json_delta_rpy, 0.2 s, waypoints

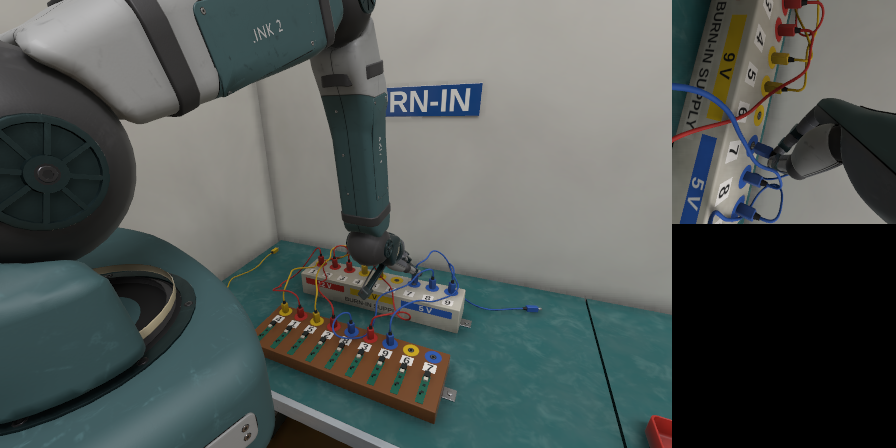R 642 110 103, 65 -40 -65, 53 85 0, 0, tips 16 38 125, 17 53 126, 7 44 68. Base. Camera 62 -236 508, 64 66 -39, 70 -71 -6

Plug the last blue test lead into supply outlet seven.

{"arm": {"position": {"x": -0.1, "y": 1.1, "z": -1.1}, "rotation": {"roll": -0.1, "pitch": 0.2, "yaw": 0.0}, "thumb": {"thumb_x": 1.0, "thumb_y": 18.0, "thumb_z": -7.0}, "index": {"index_x": 3.0, "index_y": -19.0, "index_z": -8.0}, "middle": {"middle_x": 0.0, "middle_y": 0.0, "middle_z": -3.0}}}
